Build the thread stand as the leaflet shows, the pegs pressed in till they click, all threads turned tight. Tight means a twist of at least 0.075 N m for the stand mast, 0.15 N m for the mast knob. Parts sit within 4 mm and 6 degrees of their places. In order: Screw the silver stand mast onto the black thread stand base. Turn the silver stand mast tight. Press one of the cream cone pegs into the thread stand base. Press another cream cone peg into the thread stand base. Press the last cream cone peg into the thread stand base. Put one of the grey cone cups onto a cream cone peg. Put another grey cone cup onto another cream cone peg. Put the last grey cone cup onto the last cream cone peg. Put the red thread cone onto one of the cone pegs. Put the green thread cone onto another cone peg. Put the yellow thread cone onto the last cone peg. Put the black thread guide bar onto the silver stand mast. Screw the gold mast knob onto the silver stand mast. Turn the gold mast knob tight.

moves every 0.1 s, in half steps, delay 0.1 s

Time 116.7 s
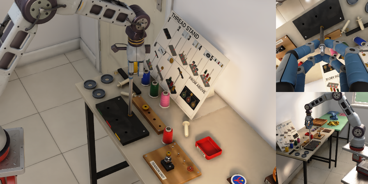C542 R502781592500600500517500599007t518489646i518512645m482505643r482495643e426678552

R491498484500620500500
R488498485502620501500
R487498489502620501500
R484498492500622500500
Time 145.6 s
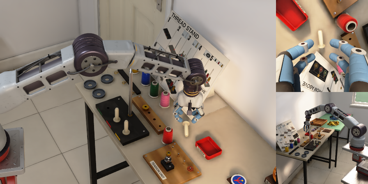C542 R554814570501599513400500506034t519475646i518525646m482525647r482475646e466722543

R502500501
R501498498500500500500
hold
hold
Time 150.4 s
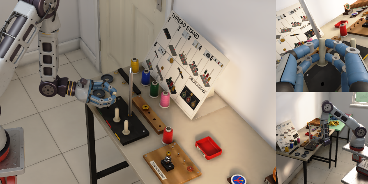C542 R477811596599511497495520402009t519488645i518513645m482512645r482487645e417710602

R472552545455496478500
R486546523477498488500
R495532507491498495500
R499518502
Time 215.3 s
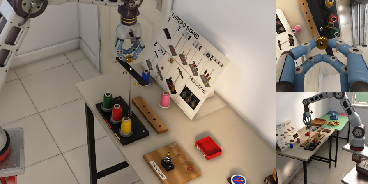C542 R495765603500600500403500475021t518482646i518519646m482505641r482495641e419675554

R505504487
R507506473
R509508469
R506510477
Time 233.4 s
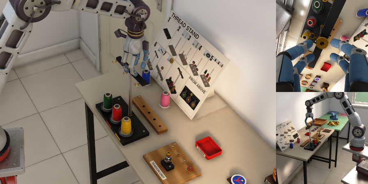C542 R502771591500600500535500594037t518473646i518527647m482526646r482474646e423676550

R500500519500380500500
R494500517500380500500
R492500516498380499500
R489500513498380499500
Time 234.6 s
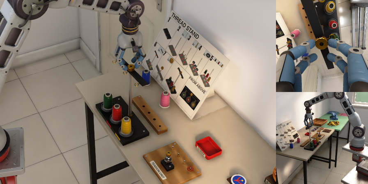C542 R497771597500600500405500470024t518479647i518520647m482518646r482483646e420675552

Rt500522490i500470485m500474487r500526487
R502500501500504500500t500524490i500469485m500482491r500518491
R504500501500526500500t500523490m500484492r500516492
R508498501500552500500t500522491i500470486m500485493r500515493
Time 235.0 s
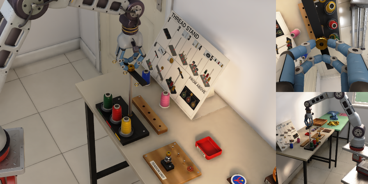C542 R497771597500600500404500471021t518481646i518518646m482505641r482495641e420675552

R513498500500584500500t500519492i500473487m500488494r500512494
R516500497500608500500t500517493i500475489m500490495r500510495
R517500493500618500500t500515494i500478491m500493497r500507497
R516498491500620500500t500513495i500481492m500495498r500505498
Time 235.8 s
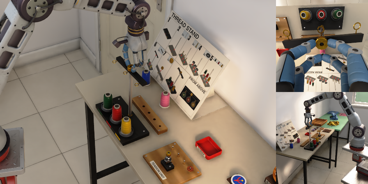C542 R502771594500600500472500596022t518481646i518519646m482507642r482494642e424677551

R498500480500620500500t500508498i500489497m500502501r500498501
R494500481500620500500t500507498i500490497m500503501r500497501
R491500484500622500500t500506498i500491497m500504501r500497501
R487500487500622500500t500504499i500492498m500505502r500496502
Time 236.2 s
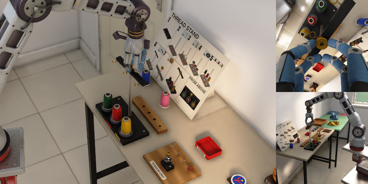C542 R502771590500600500548500588023t518481647i518520647m482508643r482492643e423676550

R484500490500620500500t500503499i500493498m500505502r500495502
R484500492502620501500m500503501
R482500498502620501500i500494498
R481500500501620503500i500493498
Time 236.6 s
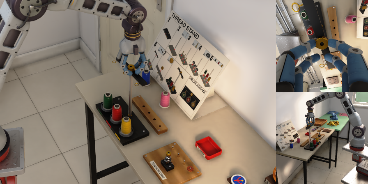C542 R498771588500600500600500505023t518480647i518520647m482514645r482487645e419673548

R482500504499620502500t500507498i500490497m500497499r500503499
R484500509500620500500t500508498i500487496m500494498r500506498
R487500514500622500500t500509497i500486495r500507497
R490500516500622500500t500508498i500488496m500497499r500503499
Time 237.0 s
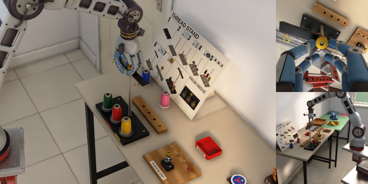C542 R495771590500600500567500425023t518480647i518519647m482510644r482490644e417672549

R494500517500620500500t500506498i500491497m500502501r500498501
R498498518502620501500t500505498i500493498m500505501r500495502
R502500518502620501500t500504499i500494499m500506502r500494502
R505500516500616500500t500503499i500496499m500503501r500497501
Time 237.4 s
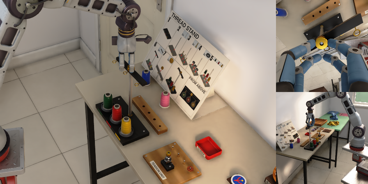C542 R494771593500600500494500400023t518480647i518519647m482510644r482490644e417673550

R506498513500596500500t500501500i500498500m500499500r500501500
R506500508500566500500t500501500i500500499m500497499r500503499
R502498501500516500500t500499500
R498496495500466500500i500501499m500499499r500501499
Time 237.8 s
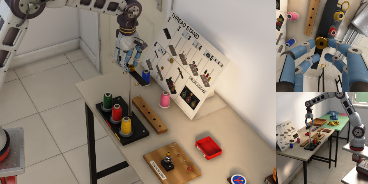C542 R495771596500600500430500428025t518479647i518520647m482512644r482489644e419674551

R493496489500424500500t500499500i500501500m500501500r500499500
R492500487500398500500t500497499i500503500m500503500r500497500
R495500484500390500500t500494499i500506500m500510501r500489501
R500500483500388500500m500512502r500487502
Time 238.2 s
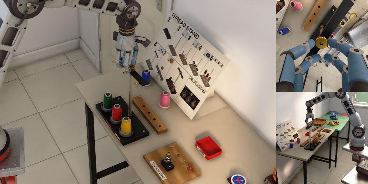C542 R494770593500600500483500402030t518476647i518522647m482513644r482488644e417673550

R503500484500388500500t500498500m500511502r500489502
R508500484498388499500r500493501
R510500484498388499500m500504501r500496501
R513500487500388500500
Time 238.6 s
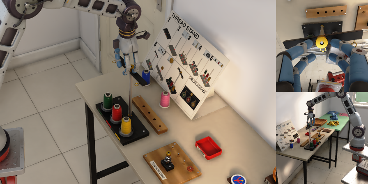C542 R495770590500600500561500421037t518473647i518527647m482524646r482475646e417672548

R515500493500388500500
R516500495500388500500
R515500499500386500500
R516500501500386500500
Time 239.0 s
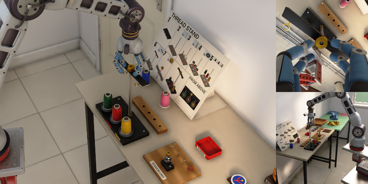C542 R497770588500600500598500482037t518473647i518527647m482526647r482474647e419673548

R516500503500388500500
R514502507500388500500
R513500511501388498500
R512500515501388498500t500502500i500498500m500498500r500502500
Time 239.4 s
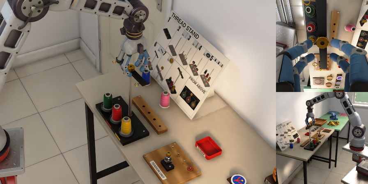C542 R501771589500600500572500569037t518473647i518527647m482526647r482474647e422675549

R507502515498388499500t500505500i500495500m500495500r500505500
R505504516498392499500t500505500m500495500r500505500
R502502513500410500500t500505500i500495500m500495500r500505500
R499500510500436500500t500505500i500495500m500496500r500504500
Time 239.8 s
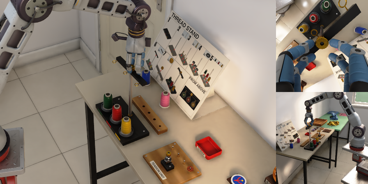C542 R503771593500600500500500600028t518478647i518523647m482522647r482478647e424677551

R498500506500466500500t500504499i500495499m500495499r500505499
R499500502500488500500t500510496i500485494m500485494r500515494
Rt500518492i500474488m500475488r500525488
Rt500521490i500469485m500474486r500526486
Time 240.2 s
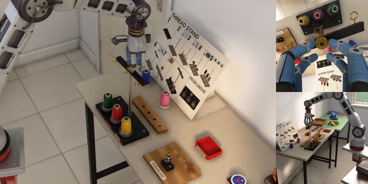C542 R502771594500600500478500597023t518481646i518520646m482515645r482485645e424677552

R501498498500504500500t500525487i500464481m500478487r500522487
R501498496500524500500t500537476i500450463m500465472r500535472
R503498492500548500500t500541471i500446454m500460464r500540464
R499498489500576500500t500543470i500444452m500459463r500541463
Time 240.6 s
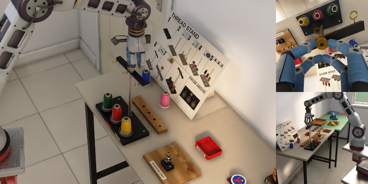C542 R502771593500600500489500599020t518483645i518519645m482505640r482495640e424677551

R498498487500598500500
R496496486500610500500
R494496485500612500500
R492498487500612500500
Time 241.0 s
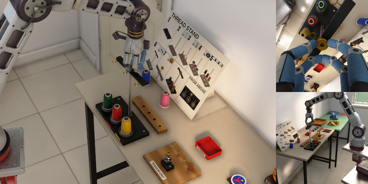C542 R502771591500600500549500587019t518483645i518519645m482504640r482496640e423676550

R489498490500612500500
R486496491500612500500
R485498495502612501500
R484498497502612501500
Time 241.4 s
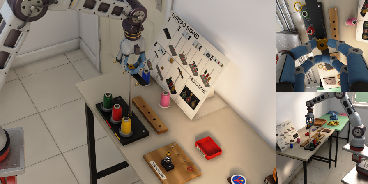C542 R499771589500600500597500524019t518483645i518519645m482504640r482496640e420674549

R485496501500612500500
R484496503500612500500
R485498506500612500500
R489498509502612501500
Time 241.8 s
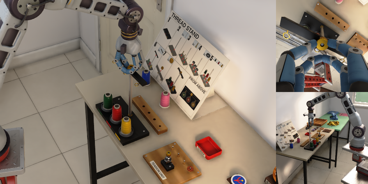C542 R495771590500600500577500437019t518483645i518519645m482504640r482496640e418673549

R490496511502608501500
R492498510500588500500
R494498506499564502500
R495496502499536502500
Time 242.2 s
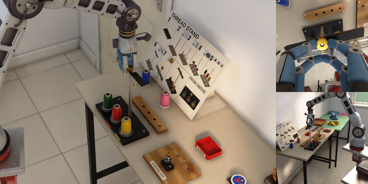C542 R494771592501600500519500402019t518483645i518519645m482504640r482496640e418673550

R496498501500514500500
hold
hold
R494498500500510500500
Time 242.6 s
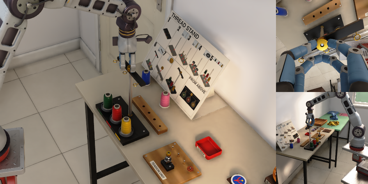C542 R494771593500600500509500400019t518483645i518518645m482504640r482496640e418673550

R494498500500518500500
R494498500499520502500
R496498501499518502500
R494498500500512500500
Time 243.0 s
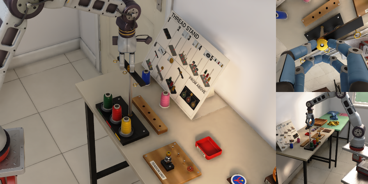C542 R494771593500600500499500400019t518483645i518518645m482504640r482496640e418673550

R494498500
hold
hold
R497498501500510500500
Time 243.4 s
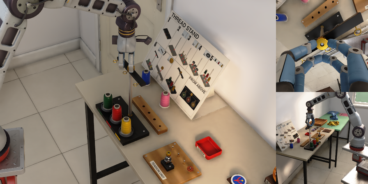C542 R494771593500600500495500400019t518483645i518519645m482504640r482496640e417673550

R497498501502516501500
R497498501502518501500
R497498501500518500500
hold
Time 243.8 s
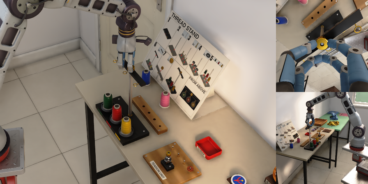C542 R494771593500600500486500401019t517483645i518518645m482504640r482496640e417673550

hold
R498498499500504500500
hold
hold
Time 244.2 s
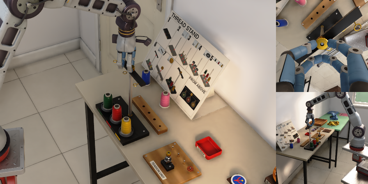C542 R494771594500600500482500402019t517483645i518518645m482504640r482496640e418673550

R498496499t501534480i500453467m500466474r500534474
Rt501512495i500481493m500487493r500513493
R498496499t500499500i500499500m500499500r500501500
R498492499i500501500m500500499r500500499
R498478499m500500499r500500499
R495462496m500498499r500502499
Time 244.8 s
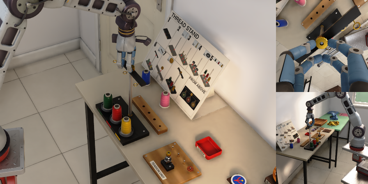C542 R494770593500600500482500402024t517480645i518520646m482507641r482493641e417672550

R475450487t500498500i500502500m500504501r500496501
R453444475t501492501i500506501m500514504r500486504
R436444465t501488502i500510501m500519505r500481505
R431452461t501487501i500512501m500521504r500479504
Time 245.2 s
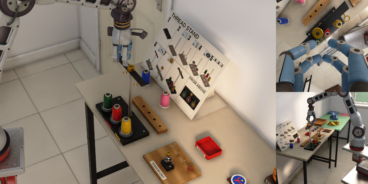C542 R488761591501600500481500402027t517479645i518522646m482511642r482489642e410668546

R440462466t500487500i500512500m500518502r500482502
R453472475t500488500i500512500m500516501r500484501
R471484486t500489500i500512500m500513500r500487500
R486492493t500494500i500508500m500509500r500491500
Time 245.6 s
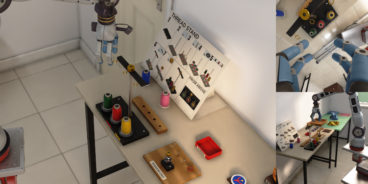C542 R475751583501600500481500402060t518461646i518537647m482536647r482464647e395662538

Rt500498500i500504500
R500498500
hold
hold
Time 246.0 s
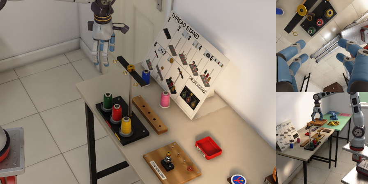C542 R474751583500600500481500402070t518457646i518543647m482542646r482458646e395662537

hold
hold
hold
hold
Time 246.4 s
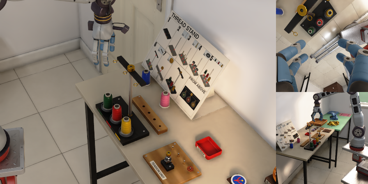C542 R474751583500600500481500402070t518457647i518543647m482542646r482457646e395662537

hold
hold
hold
hold
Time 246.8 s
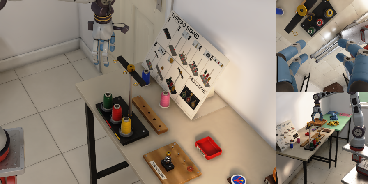C542 R474751583500600500481500402070t518457647i518543647m482542646r482457646e395662537

done
